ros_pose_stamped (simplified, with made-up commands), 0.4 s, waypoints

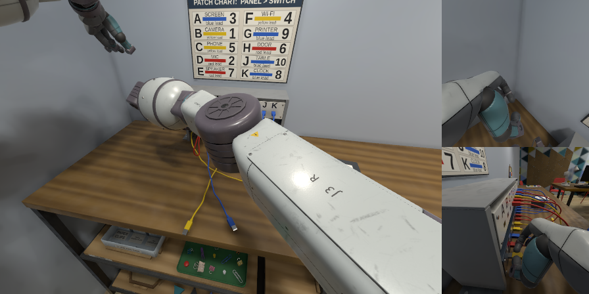R 969 47 75, 46 -24 -85, -44 -90 1, 1, tips 24 42 133, 29 70 136, 9 56 78. L 978 256 381, 43 -37 -83, -65 -76 0, 14, tips 24 -34 133, 26 -83 135, 8 -54 93. Base. Head -5 34. Camera 263 -8 457, 83 -7 -56, -9 -100 0
right_pose: {position: {x: 0.9686, y: 0.0471, z: 0.0752}, orientation: {x: 0.937, y: -0.218, z: 0.264, w: 0.068}}
right_gripper: {position: 0.0008}
right_thumb: {thumb_x: 0.0235, thumb_y: 0.0419, thumb_z: 0.1332}
right_index: {index_x: 0.0289, index_y: 0.0702, index_z: 0.1361}
right_middle: {middle_x: 0.0087, middle_y: 0.0560, middle_z: 0.0785}
left_pose: {position: {x: 0.9777, y: 0.2564, z: 0.3811}, orientation: {x: 0.896, y: -0.330, z: 0.277, w: 0.104}}
left_gripper: {position: 0.0141}
left_thumb: {thumb_x: 0.0244, thumb_y: -0.0338, thumb_z: 0.1334}
left_index: {index_x: 0.0256, index_y: -0.0825, index_z: 0.1355}
left_middle: {middle_x: 0.0083, middle_y: -0.0541, middle_z: 0.0930}
base: {forward: 0.0000, left: 0.0000, turn_left: 0.000}
head: {pan: -0.086, tilt: 0.592}

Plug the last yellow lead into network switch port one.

right_pose: {position: {x: 0.9705, y: 0.0455, z: 0.0732}, orientation: {x: 0.937, y: -0.218, z: 0.263, w: 0.067}}
right_gripper: {position: 0.0000}
right_thumb: {thumb_x: 0.0267, thumb_y: 0.0637, thumb_z: 0.1212}
right_index: {index_x: 0.0311, index_y: 0.0495, index_z: 0.1221}
right_middle: {middle_x: 0.0087, middle_y: 0.0560, middle_z: 0.0783}
left_pose: {position: {x: 0.9784, y: 0.2563, z: 0.3805}, orientation: {x: 0.897, y: -0.330, z: 0.276, w: 0.104}}
left_gripper: {position: 0.0144}
left_thumb: {thumb_x: 0.0244, thumb_y: -0.0331, thumb_z: 0.1334}
left_index: {index_x: 0.0257, index_y: -0.0824, index_z: 0.1356}
left_middle: {middle_x: 0.0083, middle_y: -0.0541, middle_z: 0.0931}
base: {forward: -0.0001, left: 0.0001, turn_left: 0.000}
head: {pan: -0.085, tilt: 0.592}
